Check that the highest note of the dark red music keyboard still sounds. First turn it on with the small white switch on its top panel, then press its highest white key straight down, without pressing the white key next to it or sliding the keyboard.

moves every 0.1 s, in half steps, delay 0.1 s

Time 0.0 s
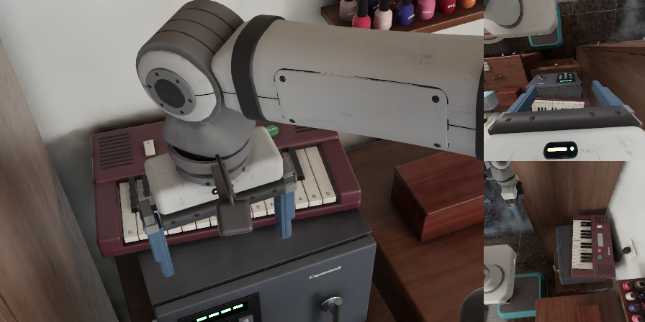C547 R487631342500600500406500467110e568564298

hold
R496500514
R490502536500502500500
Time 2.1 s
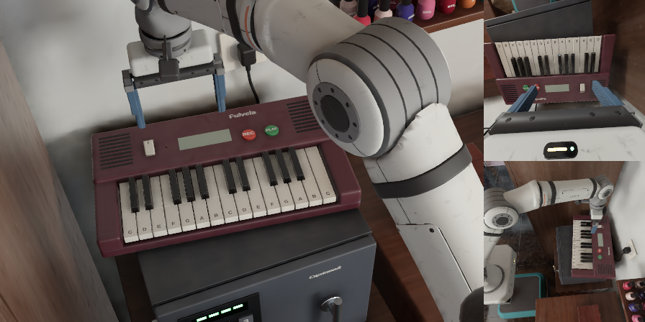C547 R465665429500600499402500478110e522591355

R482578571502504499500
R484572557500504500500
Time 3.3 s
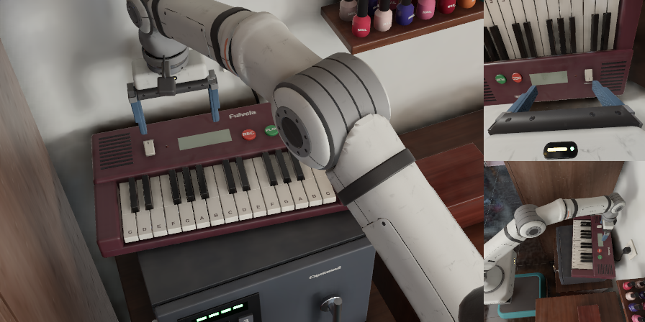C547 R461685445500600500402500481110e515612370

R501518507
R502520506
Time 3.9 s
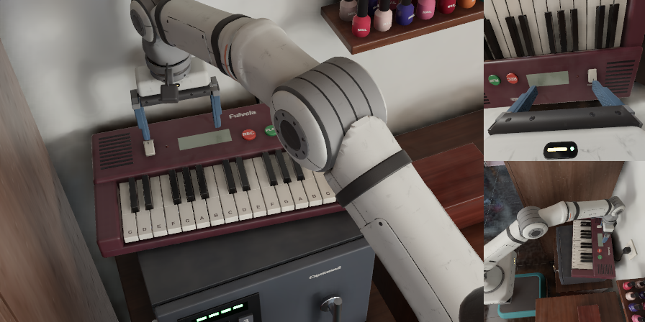C547 R461690447500600500402500481110e514614372

R500510503
R500508503
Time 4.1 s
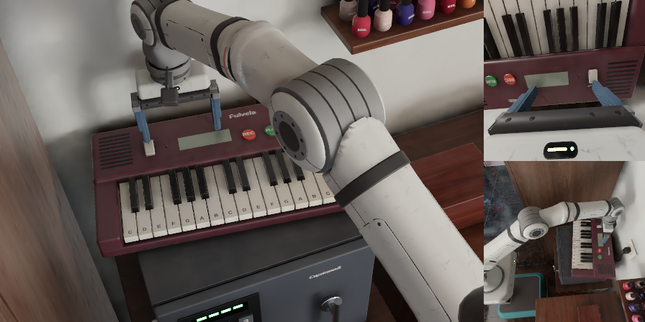C547 R461692447500600500402500481110e514615372

R500506500
hold
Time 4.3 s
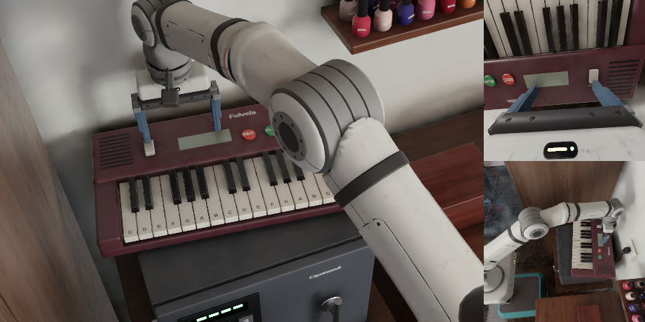C547 R461693447500600500402500481110e514616373

hold
hold
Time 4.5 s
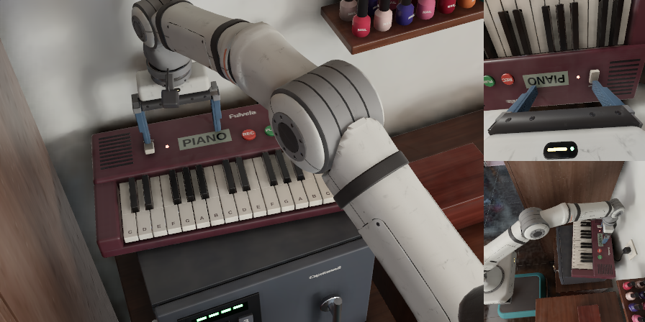C547 R461693447500600500402500481110e514616373

R503486497
R512470496
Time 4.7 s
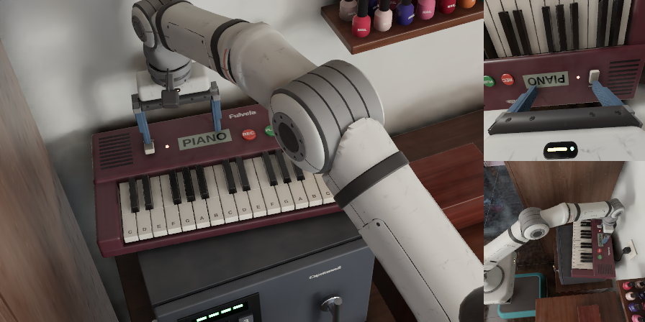C547 R461693447500600500402500481110e514616373

R543460486
R577462474
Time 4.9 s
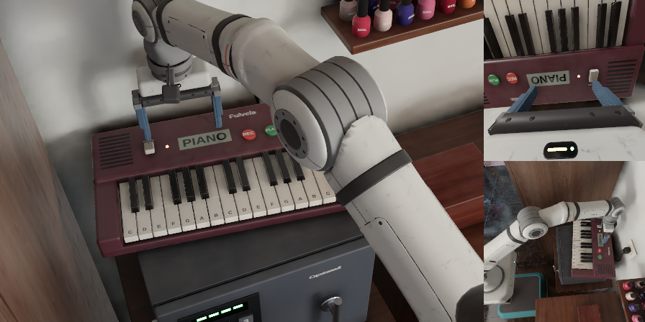C547 R462690447500600500402500481110e514614372

R599472467
R605482464
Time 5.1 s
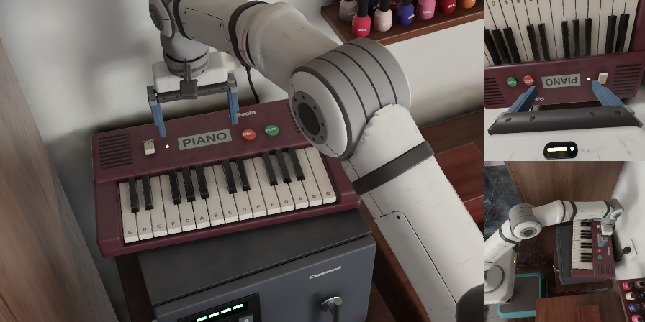C547 R471686444500600500402500481110e519606369

R603492466
R605496464
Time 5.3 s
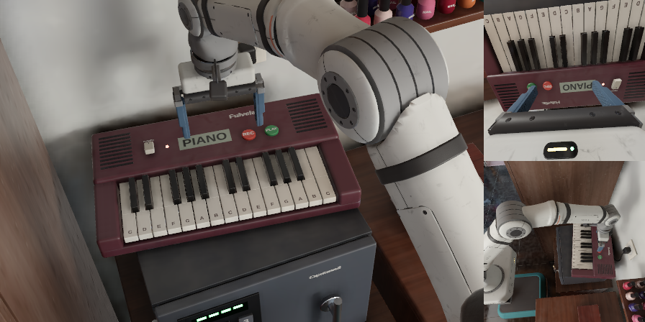C547 R482685440500600500402500481110e525598365

R606498463
R606500463
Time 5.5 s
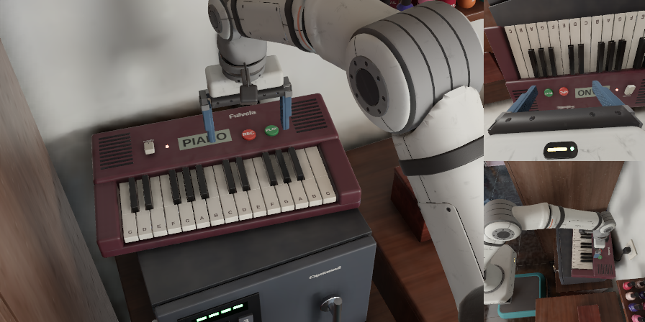C547 R493685437499600500402499481110e531591361

R605502464
R605506464
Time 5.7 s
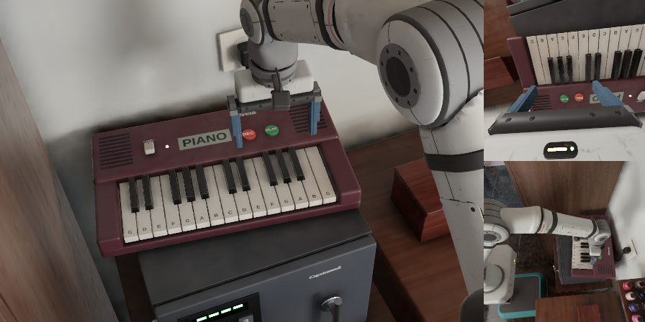C547 R506685432499600500402499481110e540584356

R605508464
R603512466
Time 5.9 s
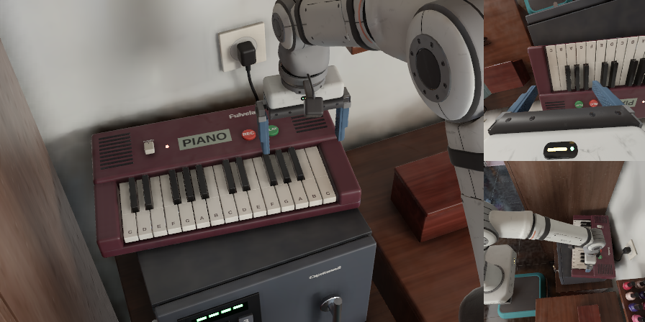C547 R514685429499600500402499481110e542582354

R593520469502498499500
R578528473
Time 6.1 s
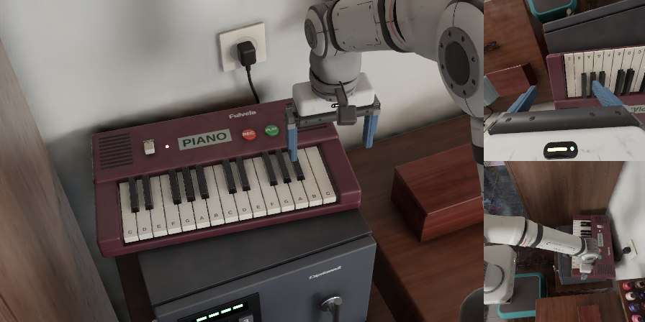C547 R524687426499600500402499481110e547579351

R555532482
R531530491499500498500
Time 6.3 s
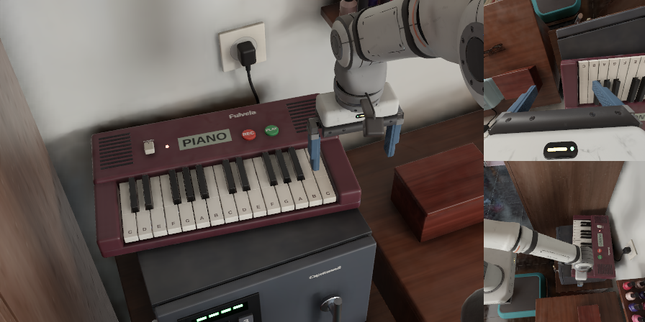C547 R532690423499600501402500480110e551578349

R512520496
hold
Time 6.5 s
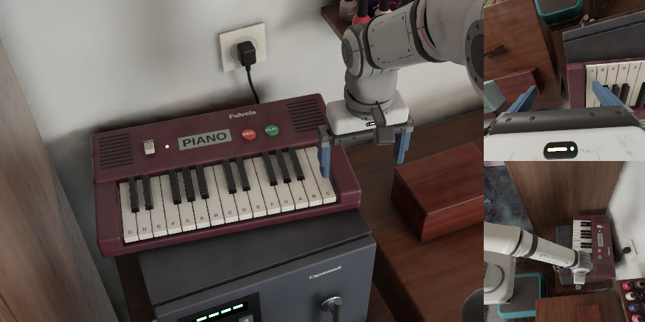C547 R534693423500600500402500480110e552578350

hold
hold
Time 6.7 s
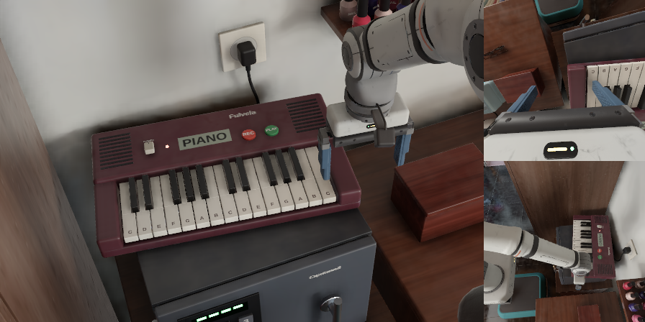C547 R534693423500600500402500480110e552578350

hold
R499508498
R498516494
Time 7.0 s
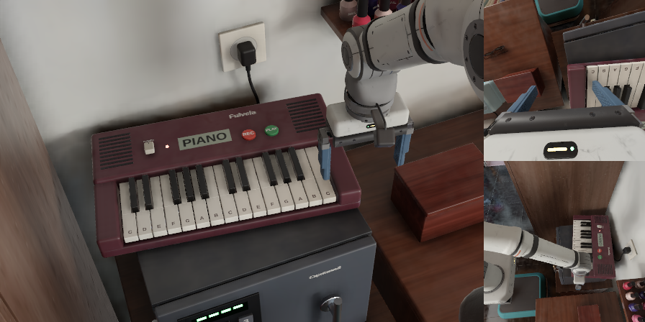C547 R534693423500600500402500480110e552578350

R499522496
R499520498
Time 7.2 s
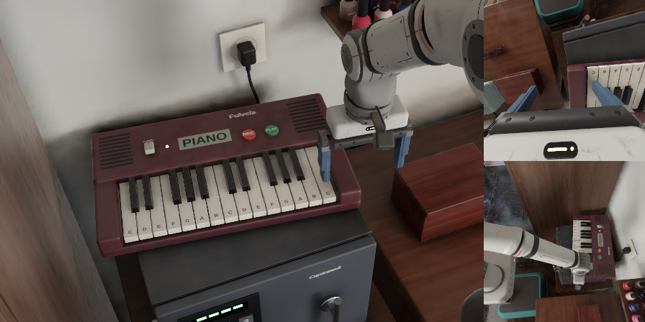C547 R534695422500600500402500480110e552579351

R500518500
R500514500
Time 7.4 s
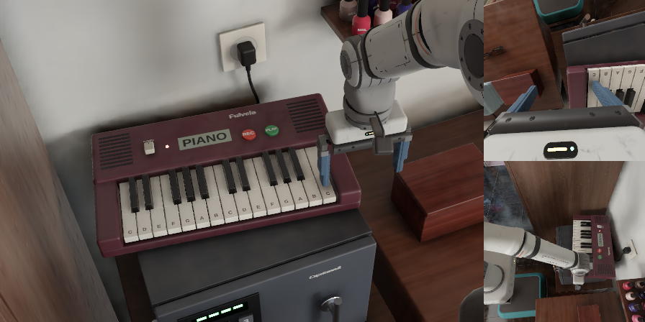C547 R534697422500600500402500480110e551579352

R502512499
R502510499
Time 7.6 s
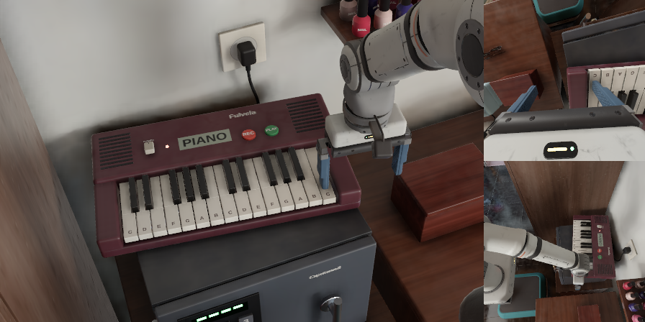C547 R534698422500600500402500480110e551580353

hold
R500504500
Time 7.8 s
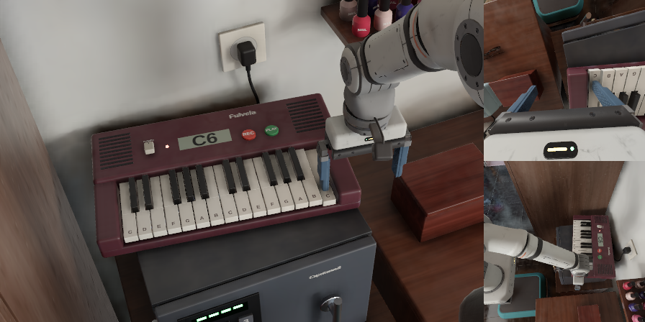C547 R534699422500600500402500480110e551580353

hold
hold
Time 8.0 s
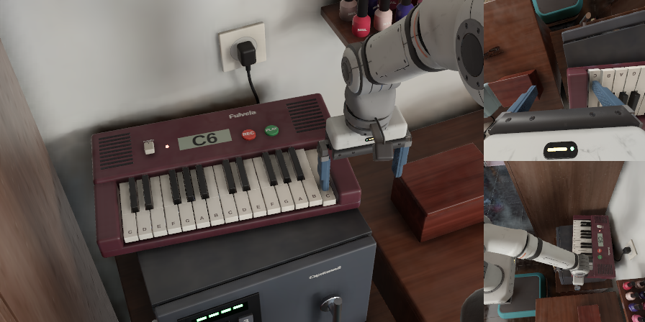C547 R534699422499600500402499480110e551580353

R500486500
R500466500
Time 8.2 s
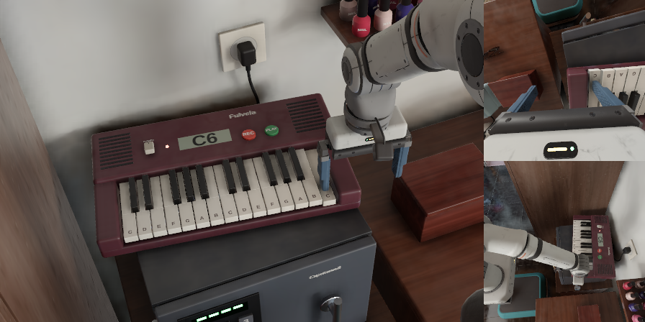C547 R534699422499600500402499480110e551580353

R502436496
R503418487
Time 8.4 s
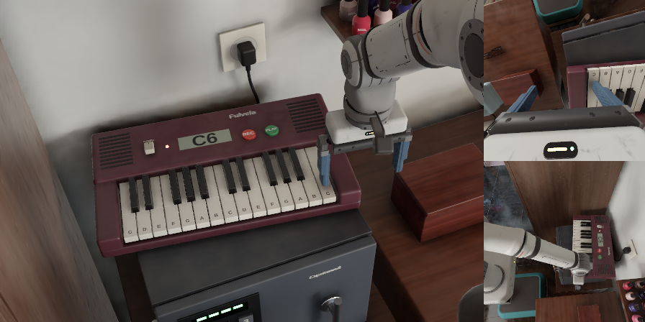C547 R534695422500600500402500480110e552579352

R505406478
R506406467
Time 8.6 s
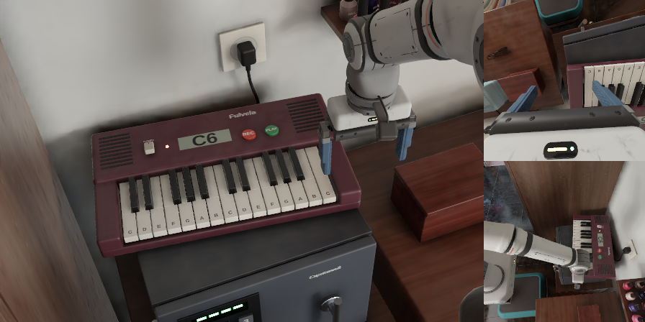C547 R534686421500600500402500480110e553576347

R507420461
R507440458
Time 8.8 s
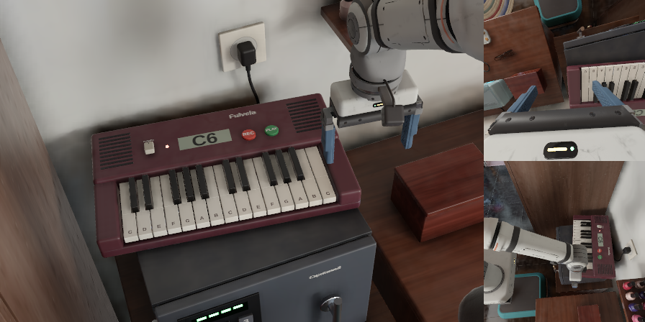C547 R535677417500600501402500480110e554573340

R506464467
R505480478
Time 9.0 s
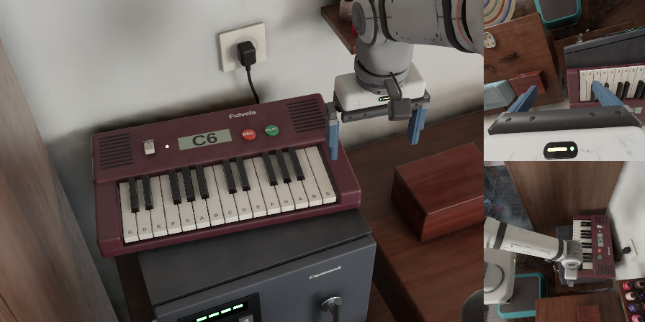C547 R536671413500600501402500480110e556570334

hold
hold
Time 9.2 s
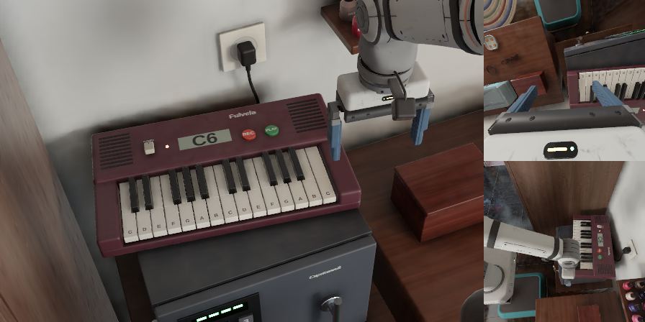C547 R536670411500600501402500480110e556569331

hold
hold
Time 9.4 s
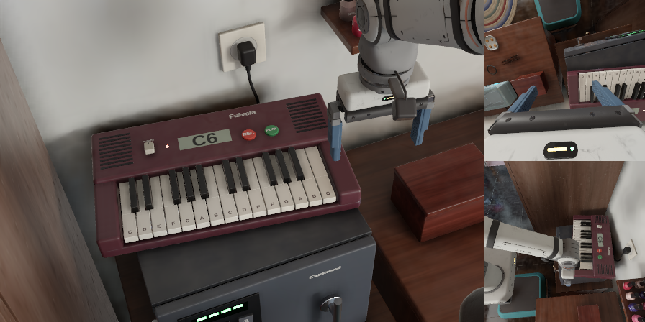C547 R536670411500600500402500480110e557569330

hold
hold
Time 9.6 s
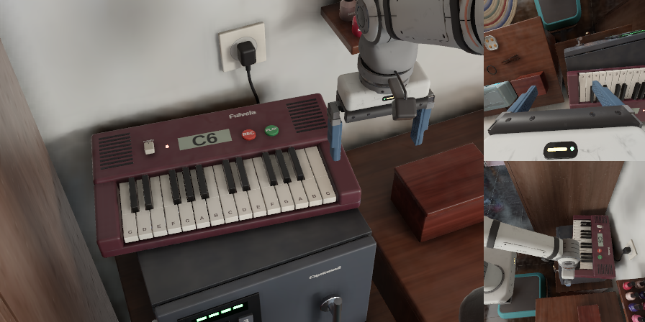C547 R536670411500600500402500480110e557569330

hold
hold
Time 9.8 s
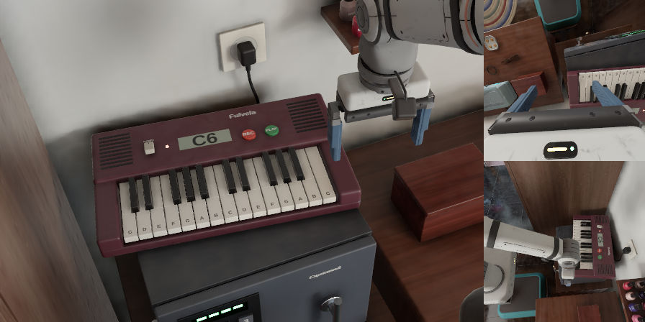C547 R536670411500600500402500480110e556569330

hold
hold
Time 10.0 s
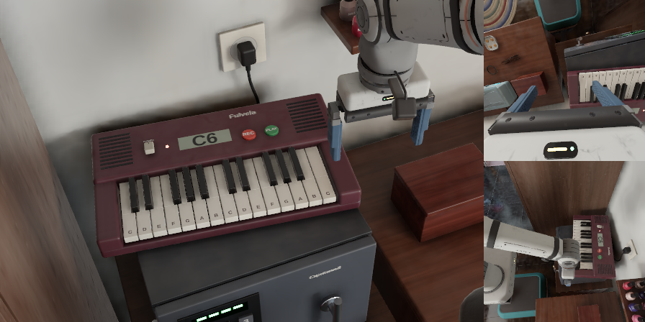C547 R536670411500600500402500480110e556569330

hold
hold
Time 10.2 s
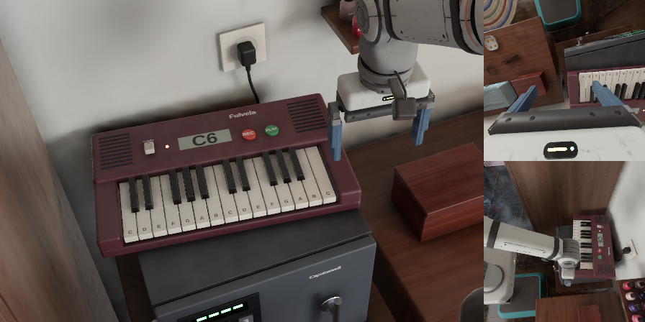C547 R536670411500600500402500480110e556569330

done
